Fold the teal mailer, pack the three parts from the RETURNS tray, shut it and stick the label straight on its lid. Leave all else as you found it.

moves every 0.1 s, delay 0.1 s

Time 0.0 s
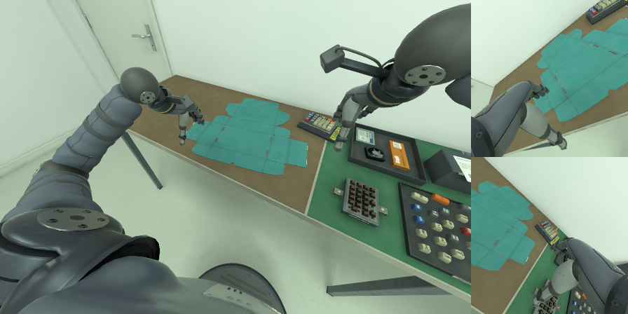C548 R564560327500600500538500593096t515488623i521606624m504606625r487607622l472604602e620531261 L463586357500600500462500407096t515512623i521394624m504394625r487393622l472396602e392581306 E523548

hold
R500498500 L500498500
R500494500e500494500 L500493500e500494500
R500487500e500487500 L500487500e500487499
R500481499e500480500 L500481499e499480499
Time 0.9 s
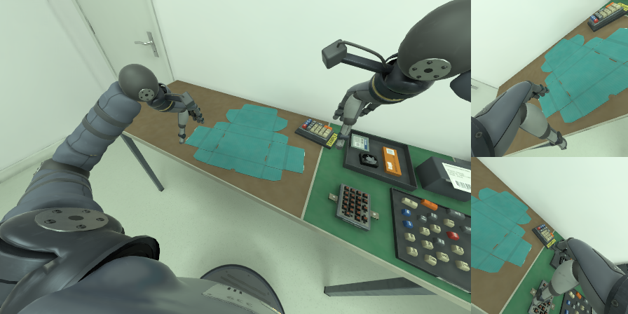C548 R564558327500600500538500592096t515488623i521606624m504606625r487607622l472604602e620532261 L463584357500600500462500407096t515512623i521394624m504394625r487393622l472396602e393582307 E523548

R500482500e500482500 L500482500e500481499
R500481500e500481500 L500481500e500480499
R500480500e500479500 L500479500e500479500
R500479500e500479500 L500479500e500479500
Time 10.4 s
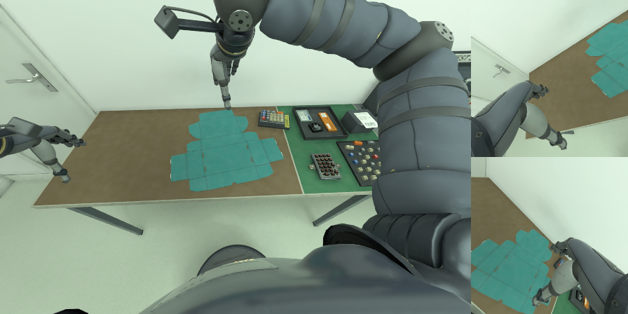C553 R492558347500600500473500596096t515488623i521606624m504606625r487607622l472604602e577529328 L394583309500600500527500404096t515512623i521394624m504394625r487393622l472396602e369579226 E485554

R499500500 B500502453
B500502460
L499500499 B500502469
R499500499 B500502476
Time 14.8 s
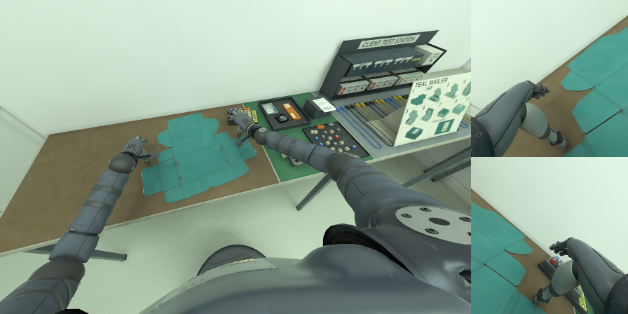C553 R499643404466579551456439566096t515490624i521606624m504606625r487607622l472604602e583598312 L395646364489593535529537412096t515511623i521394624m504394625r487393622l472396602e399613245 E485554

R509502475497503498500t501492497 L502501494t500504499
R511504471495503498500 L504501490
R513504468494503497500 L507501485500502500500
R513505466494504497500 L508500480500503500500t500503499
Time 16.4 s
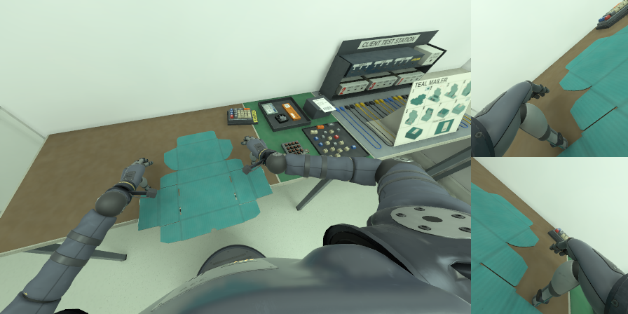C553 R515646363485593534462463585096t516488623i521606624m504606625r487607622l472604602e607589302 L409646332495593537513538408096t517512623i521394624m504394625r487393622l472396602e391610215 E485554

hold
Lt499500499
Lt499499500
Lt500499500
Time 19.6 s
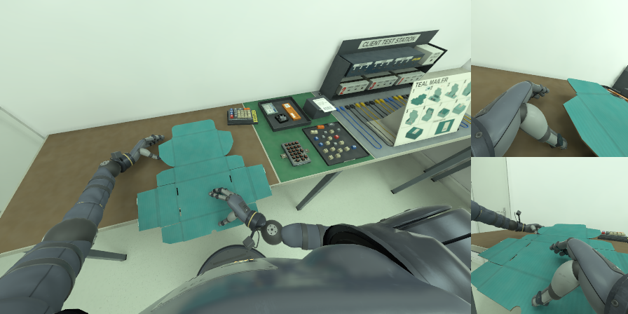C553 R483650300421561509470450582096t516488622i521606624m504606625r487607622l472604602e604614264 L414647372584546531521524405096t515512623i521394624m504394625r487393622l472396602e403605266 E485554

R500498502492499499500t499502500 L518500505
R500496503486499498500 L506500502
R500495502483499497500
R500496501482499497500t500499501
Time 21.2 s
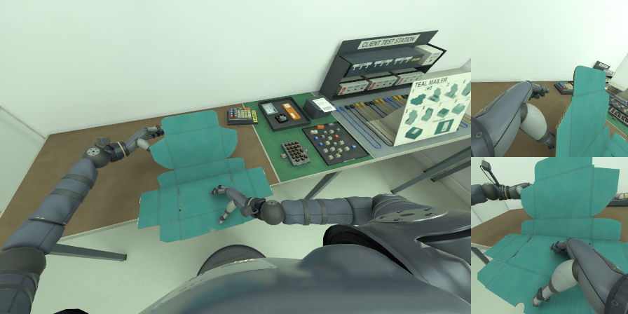C553 R483649301427565479466492594096t515488623i521606624m505606625r492609621l474605602e605606284 L430619355587549510500520402096t512510623i521394624m504394625r487393622l472396602e386599249 E485554

Rr492492503 L522496460499510505500e484490476
Rl494497502 L520503459500507506500t506501500e485490473
Rr491492502 L518509458502504506500e487492468
L516514458504502507500e489493466
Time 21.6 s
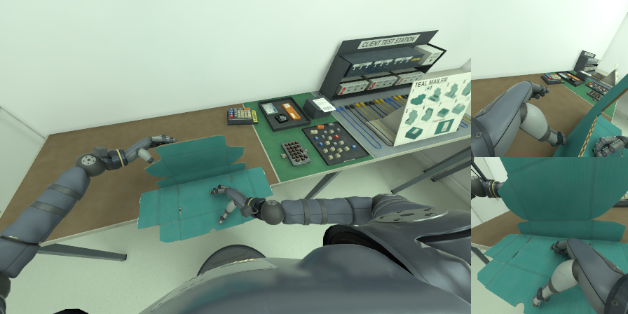C553 R483649301427565479466492594096t515488623i521606624m504606625r491609621l473605602e605606284 L439618337583556500487519403096t518507624i521394624m504394625r487393622l472396602e379595239 E485554

Rr491491502l494497502 L514519459505501508500t501501499e490492466
Rr490491503 L511518465504500507500t499501499
Rr490490503 L506511481502500504500
Rr490490503l494497501 L502504495t501502500
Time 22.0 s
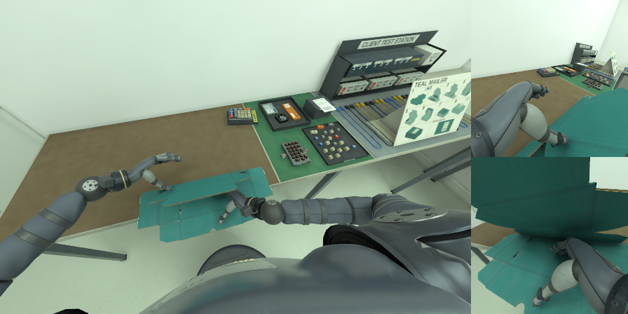C553 R483648301427565479466491594096t515488623i521606624m504606625r490609621l472605602e605606285 L444625321577564503484523404096t519506623i521394624m504394625r487393622l472396602e375591225 E485554

Rr490489503 Lt499502500
Rr490489503 Lt498501500
Rl495496502 Lt497501500
Rr490489503
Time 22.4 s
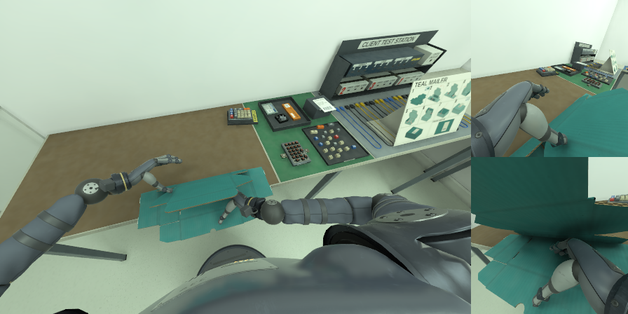C553 R482648301426565479466491593096t515488623i521606624m504606625r489608621l471604602e605606285 L444625321577564502483524404096t518507624i521394624m504394625r487393622l472396602e374591224 E485554

Rr490489503l496497502 L499502503t497501499
Rl496496502
Rr489488503l496495503
Rl496494503 Lt498501500
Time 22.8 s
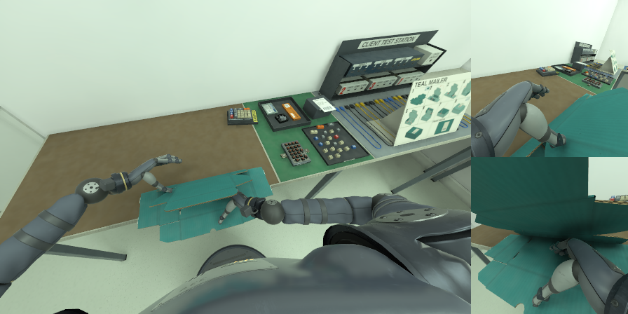C553 R482648301426565479466491593096t515488623i521606624m504606625r489608621l471604602e605606285 L444625321577564502483524404096t516506623i521394624m504394625r487393622l472396602e375591224 E485554

Rl496493504
Rl497491504
Rl497490504
Rr490489502l496490504
Rr490489502l496491504 L496498508499500499500
Rl496491504 L486490523497500495500
Rl496490504 L473487531496500493500
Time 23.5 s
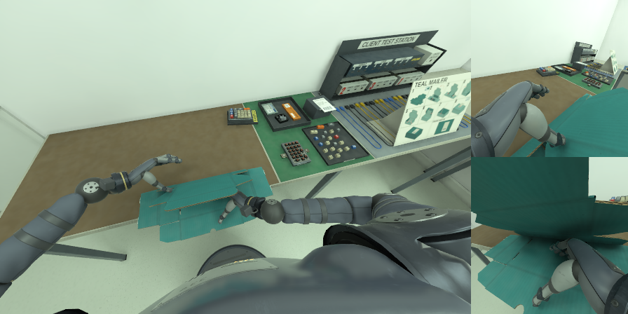C553 R482648302426565480465490593096t515488623i521606624m504606625r487606622l471600604e605606285 L444625322577564502483523404096t515506623i521394624m504394625r487393622l472396602e375592225 E485554

Rr490490502l496489504 L460493521497500494500
Rl496489504 L451500507498500497500t500501500
Rr490491501 L447503499498500498500
R502507498492499497500r490492501 L448504497500500498500t501502500
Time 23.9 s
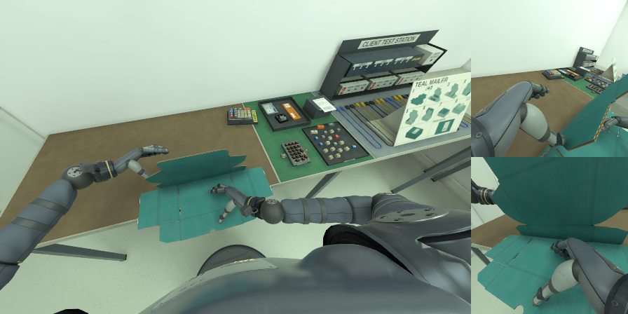C553 R482648301426565479465490593096t515488623i521606624m504606625r487605622l472599605e605606285 L429621330582558499485520403096t514507623i521394624m504394625r487393622l472396602e376593229 E485554

R501491503489495494500l497491504e498476536 L451506493502499499500t501504500e497495493
R502482508491490491500e497462551 L463506484507497500500e496495481
R502486511501482490500r494494501l501502500e495458550 L488505471514496503500t500503500e496494461
R501494512511476492500r506505500l502510496e491458545 L511505461519494504500e501497447
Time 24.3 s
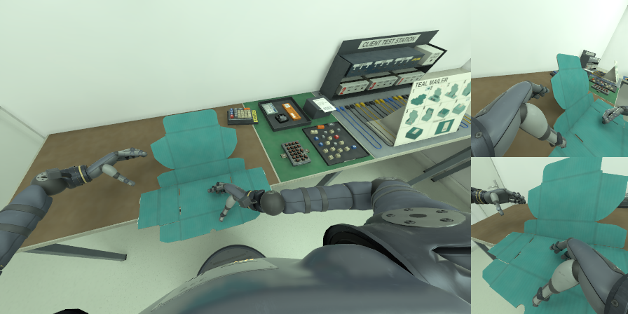C553 R483644302433568470458499591096t515488623i521606624m504606625r478599623l469590609e605598296 L409623326583556503487524404096t515511623i521394624m504394625r487393622l472396602e375592224 E485554

R502499513515473492500r509508499l503510496e486456544 L523504457521494505500t500501500e508502443
R502500514517472492500r509507499l502508496e481452543 L527505458521494505500e519510444
R501500516518470492500l501507496 L529506459522494505500e536524442
R501500516519469491500 L529507456524493505500e558538439
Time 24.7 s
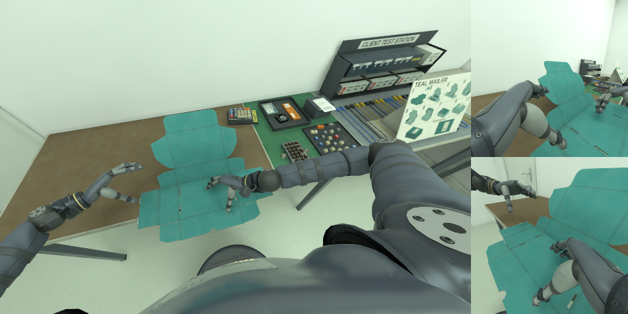C553 R484643307453580464430491571096t515488623i521606624m504606625r484604622l471599605e599580315 L414625312578558524492547412096t515512623i521394624m504394625r487393622l472396602e378592202 E485554

R502501516520468491500 L529508452525493506500e572538441
R502501515521467491500 L529507451525492506500e577528448
R503501516521467490500 L530507453525493506500
R504502516521468490500 L531508454524493506500
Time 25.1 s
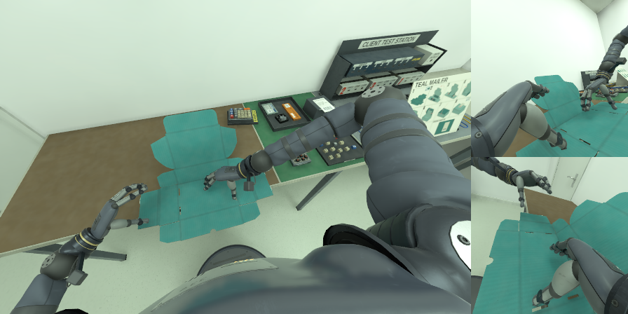C553 R486644314481595475404486522096t515488623i521606624m504606625r487607622l472603603e581554330 L427627292567550555495577436096t515512623i521394624m504394625r487393622l472396602e406606177 E485554

R503505513517474492500 L529508459522494505500
R502509507511482494500 L526507466519495504500e552501485
R501512504507488496500 L524507471517496504500
R500515504505493498500e491509502 L527512476515497503500e531499495
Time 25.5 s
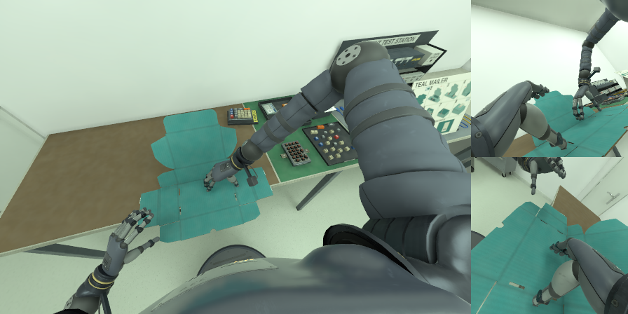C553 R488647320498600496402497482096t515488623i521606624m504606625r487607622l472603603e561537334 L438630275557534575493593463096t515512623i521394624m504394625r487393622l472396602e435609166 E485554

R500520501502497499500e499519502 L535520483514497503500e529504502
R500518500 L541528494510498502500e527510510
L541532507505500501500e523515517
Rm500501502 L537531517e517516520
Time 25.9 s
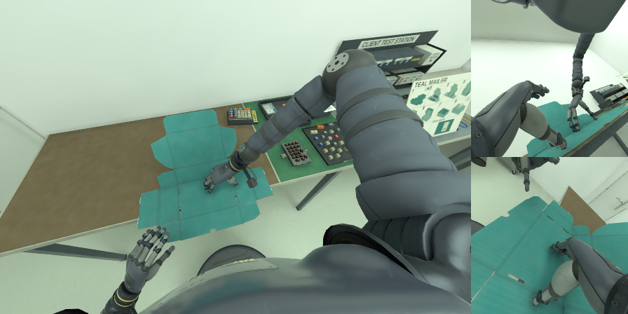C553 R487651322498600500403498476096t515488623i521606624m504606624r487607622l472603603e560542335 L452637268551521583489598482096t515512623i521394624m504394625r487393622l472396602e449610166 E485554

R501512500m500501502 L532527523e514516521
Rt501500500 L523515525e509513518
Rt501500500 L512499527e503509513
Rm500503502 L503483522497500502500
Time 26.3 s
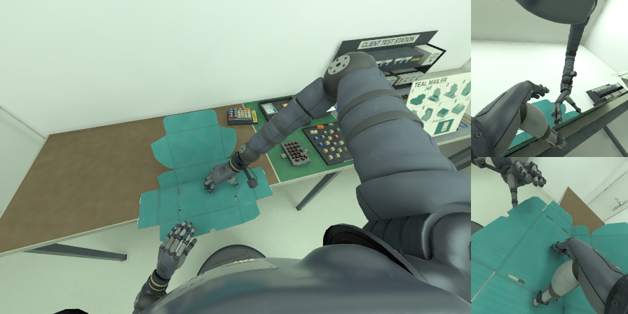C553 R487651322497600500403497476096t514487623i521606624m504605624r487607622l472603603e560542335 L465647276552520583489598483096t515512623i521394624m504394625r487393622l472396602e455616175 E485554

Rt502500500m500503503 L501471513493500504500e495490485
L501465510489500506500e480485476
L502465517487500508500e467487481
Rm499504502 L499469525487500508500t498495502
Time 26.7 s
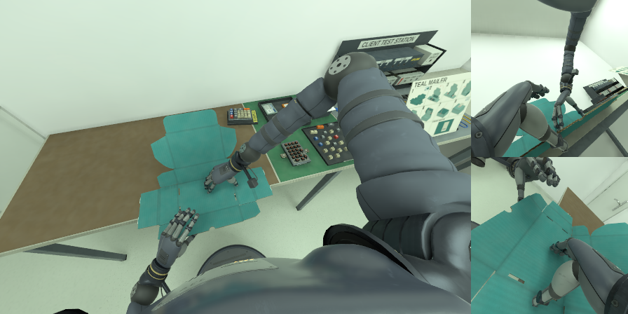C553 R487651322497600500403497476096t515488623i521606624m505605625r487607622l472603603e561542335 L467638283551531581484595474096t516516622i521394624m504394625r487393622l472396602e451614171 E485554

Rt502500500 L495474531490500507500t498493502
Rt502501500 L492482535494499504500t497492503
Rt502502500 L491491538497499502500t497491503
Rt502503500 L490501538498500502500t496490503
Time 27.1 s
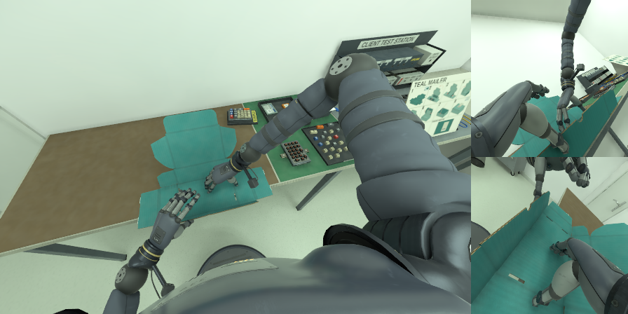C553 R487651322496600500403496476096t515488622i521606624m504605626r487607622l472604603e561543335 L466627294547547575475588460096t518517621i521394624m504394625r487393622l472396602e436615173 E485554

Rt502504501m499505500 L489510537t495489503e481517534
L491513529499500501500t495489503
L495509517t494491502
Rm498505500 Lt494494501
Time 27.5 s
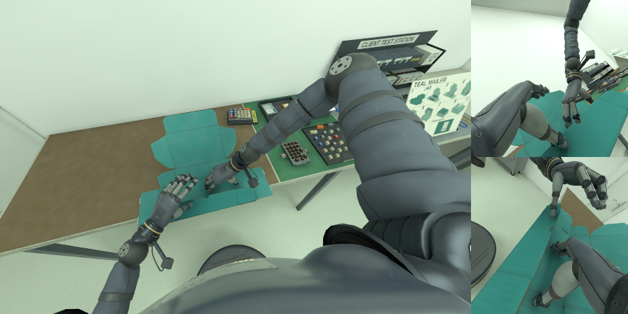C553 R487651322496600500403497476096t515488622i521606624m504606626r487607622l472604603e561542335 L462629307546550573474586457096t517511624i521394624m504394625r487393622l472396602e427621185 E485554

R501513499 Lt493495501
Rt503504501 Lt493497500
Lt493498500
Lt492499500
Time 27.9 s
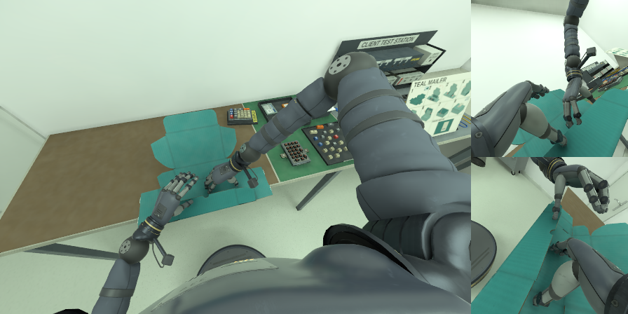C553 R487651322497600501403497476096t514489622i521606624m504607625r487607622l472604603e560542335 L462629308546551573473586457096t517508624i521394624m504394625r487393622l472396602e426621187 E485554

Rm499504501
Lt492500499
Lt492501499
Rt504503501
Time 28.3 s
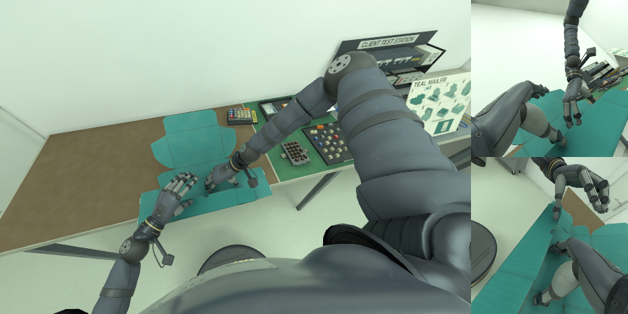C553 R487651322497600501403497475096t515489623i521606624m504607625r487607622l472604603e560542335 L462629308546551573474586457096t516509624i521394624m504394625r487393622l472396602e426621186 E485554

Rm500504501 Lt492502498
L496502496501501500500
Rm500504501 L492495477501503500500t492503498
L488491464499507502500
L484495467495511505500t497504498
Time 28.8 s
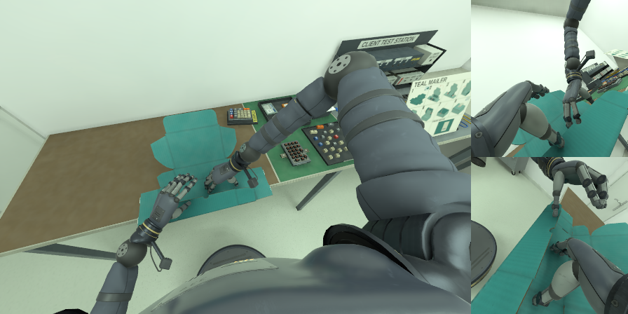C553 R487651322497600500403497475096t516489623i521606624m505607625r487607622l472604603e560542334 L461628304547550573473586458096t511509623i521394624m504394625r487393622l472396602e426619182 E485554

L480501478492514508500t499502499e447473495
Rm499503501 L477504485490514509500t500501499e442472505
L476505487490514509500t501500500e447471509
L473506489490514510500
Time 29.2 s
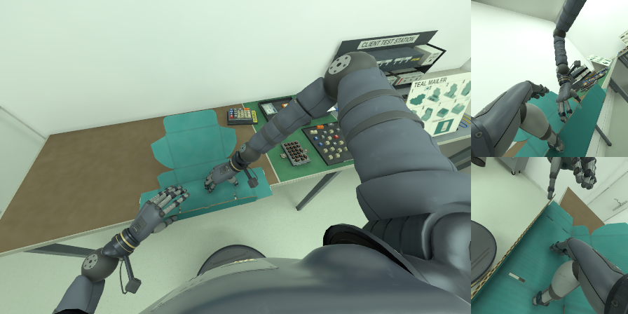C553 R487651322497600500403497475096t516489623i521606624m505606625r487607622l472604603e561542335 L454627292553562558457578455096t509513621i521394624m504394625r487393622l472396602e407608178 E485554

Rm498504501 L467507493491513510500t502499501
L459509500491512511500t503499501
L454511504491512513500t503499501e463475526
L451511507491512513500t502499501e465475529
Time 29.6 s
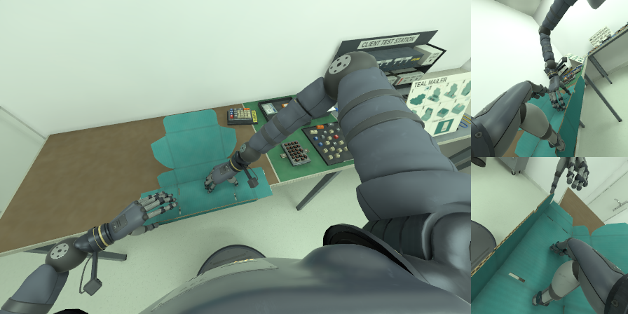C553 R487651322497600501403497475096t515489623i521606624m504606625r487607622l472604603e560542335 L443630287552575541440567455096t511513622i521394624m504394625r487393622l472396602e389596184 E485554

L452512509492511513500t502500500e471479530
L455512514492510514500e477485533
L459512520492509516500
L463512528493508516500
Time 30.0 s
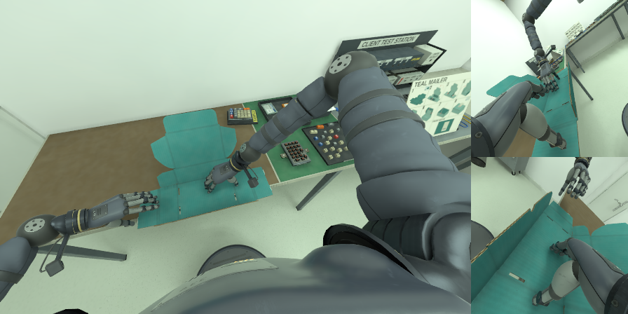C553 R487651322497600501403497475096t515489623i521606624m504606625r487607622l472604603e561542335 L421635290540589521420545461096t515512623i521394624m504394625r487393622l472396602e377588197 E485554

L467512534493507516500
L470512538494507517500
Rt503503500 L471511540494507518500
L472511542494506517500
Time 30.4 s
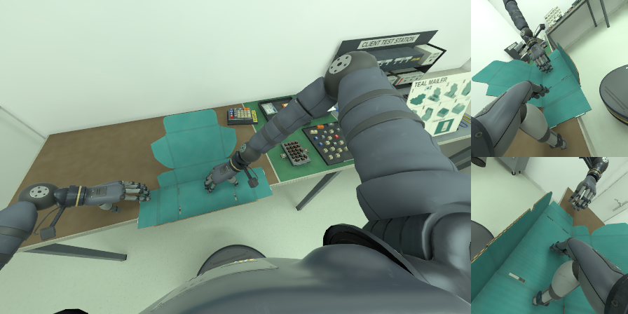C553 R487651322497600501403497475096t515489623i521606624m504606625r487607622l472604603e561542335 L407640300522597509409524466096t515512623i521394624m504394625r487393622l472396602e374590216 E485554

L475511545495505515500
L483510550497504510500
L496509551499502506500
L515509545
